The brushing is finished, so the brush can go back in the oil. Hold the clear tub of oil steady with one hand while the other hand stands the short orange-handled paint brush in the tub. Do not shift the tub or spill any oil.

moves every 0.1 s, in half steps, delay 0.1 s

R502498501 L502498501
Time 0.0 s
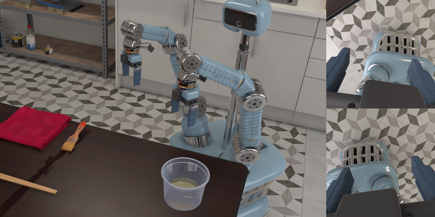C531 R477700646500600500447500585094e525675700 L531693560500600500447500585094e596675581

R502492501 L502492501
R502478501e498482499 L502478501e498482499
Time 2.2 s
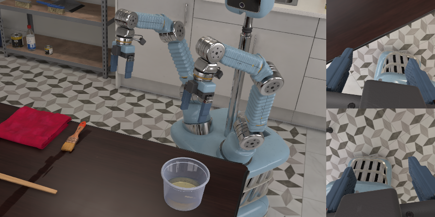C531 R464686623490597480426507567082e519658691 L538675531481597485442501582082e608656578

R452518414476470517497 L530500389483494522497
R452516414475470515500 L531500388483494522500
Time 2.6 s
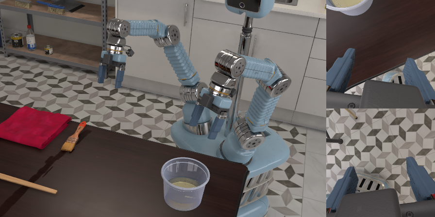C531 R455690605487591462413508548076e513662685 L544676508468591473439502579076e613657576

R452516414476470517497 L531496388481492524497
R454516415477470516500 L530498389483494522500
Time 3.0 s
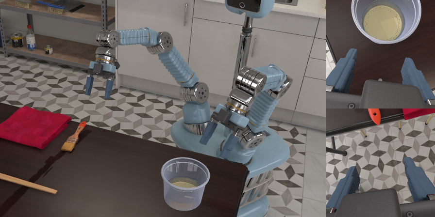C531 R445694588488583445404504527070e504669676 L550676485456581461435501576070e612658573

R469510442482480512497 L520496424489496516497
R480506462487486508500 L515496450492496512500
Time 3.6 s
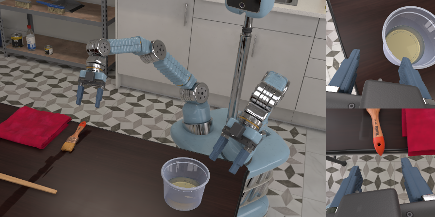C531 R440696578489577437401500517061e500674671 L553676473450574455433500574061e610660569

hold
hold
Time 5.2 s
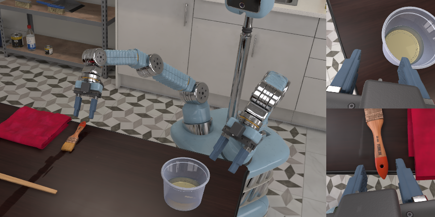C531 R438702563490577437401500517048e497689652 L553676473450574455433500574061e610660569

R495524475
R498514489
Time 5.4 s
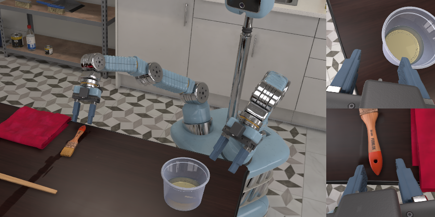C531 R438705560490577437401500517048e497693647 L553676473450574455433500574061e610660569

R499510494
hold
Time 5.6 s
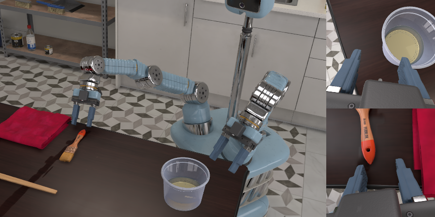C531 R437706559489577437401500517048e497694646 L553676473450574455433500574061e610660569

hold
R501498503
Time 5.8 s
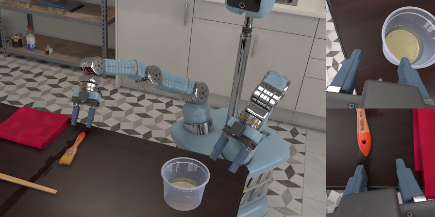C531 R437707559489577437401500517048e497694646 L553676473450574455433500574061e611660569

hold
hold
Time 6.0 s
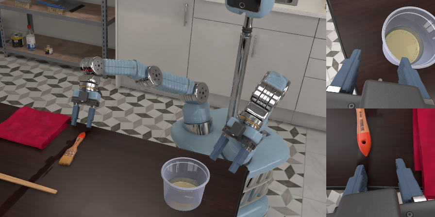C531 R437707559489577437401500517048e497695646 L553676473450574455433500574061e610660569

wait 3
R502496504
hold
hold
R504490501497504501500
R506484495493506503500
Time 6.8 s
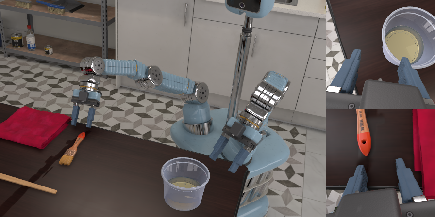C531 R437707559489577437401500517048e497693647 L553676473450574455433500574061e610660569

R511476484488512504500
R514476473485516504500
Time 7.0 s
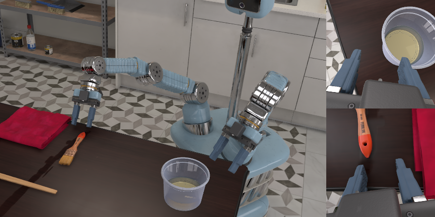C531 R438705558487575435402500520048e498688651 L553676473450574455433500574061e611660569

R514478461485518504500 L501496503
R510486454482518505500
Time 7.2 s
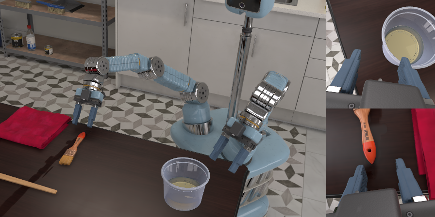C531 R439703554481571432403500526048e500684653 L553676473450574455433500574061e610660569

R505500450485516504500
R499508456488514504500
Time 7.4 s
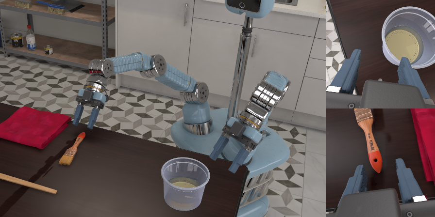C531 R440702549476567429405500532048e501684652 L553676473450574455433500574061e610660569

R498512464493508503500
R497514476496504502500
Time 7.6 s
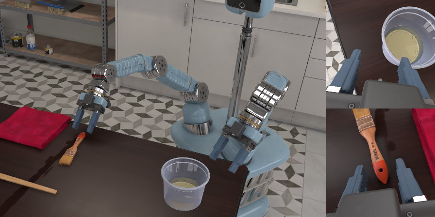C531 R440704544472564429407500536048e502685649 L553676473450574455433500574061e610660569

R497510486497502501500
R499506494
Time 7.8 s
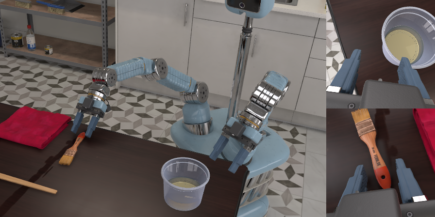C531 R440705542471563428407500537048e502687647 L553676473450574455433500574061e610660569

hold
hold
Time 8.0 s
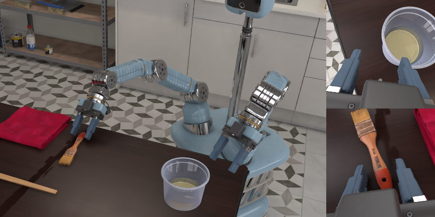C531 R440706541471563428407500537048e502687647 L553676473450574455433500574061e610660569

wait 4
R501494503
hold
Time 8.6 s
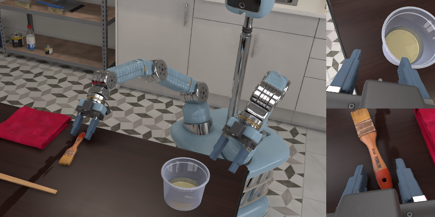C531 R439706541471563428407500537048e502687647 L553676473450574455433500574061e611660569

hold
hold
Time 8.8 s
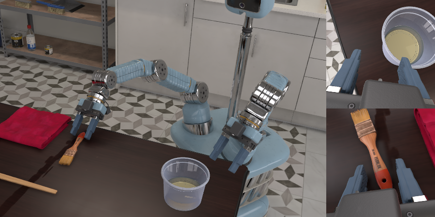C531 R439706541471563428407500537048e502687647 L553676473450574455433500574061e610660569

R502502501 L491500496500500500497
R501504503500500500493 L480502486500500500496
R501502503 L463508472500500500497
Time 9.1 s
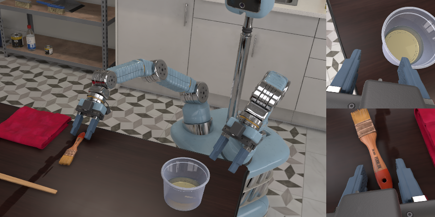C531 R440706541471563428407500537048e502687647 L552676472450574455433500574057e608661568

R501500503500500500493 L453512463
R502500501500500500493 L450518460500500500497
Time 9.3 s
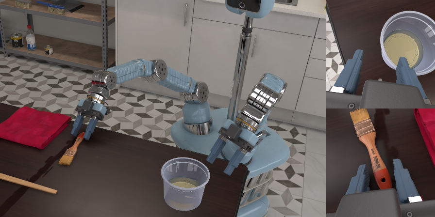C531 R439706541471563428407500537038e502687647 L548677469450574456433500574055e603663563

R502500501500500500493 L458520466
R502500501500500500493 L470520477498500499497
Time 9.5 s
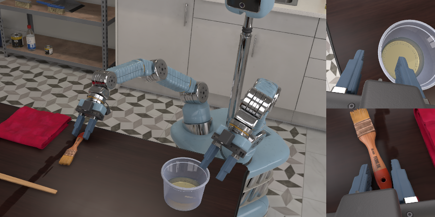C531 R439706541471563428407500537031e502687647 L543680464450575456433499574052e598667559

R502500501500500500493 L480522484
R502500501500500500493 L485522487499500502497
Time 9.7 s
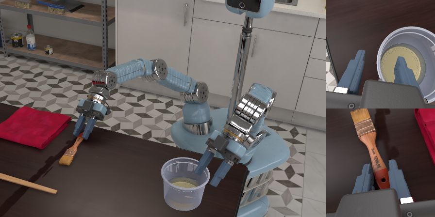C531 R440706541471563428407500537025e502687647 L540682462451575456433500574049e596668557

R501500503500500500493 L487522491
L490514493500500500497
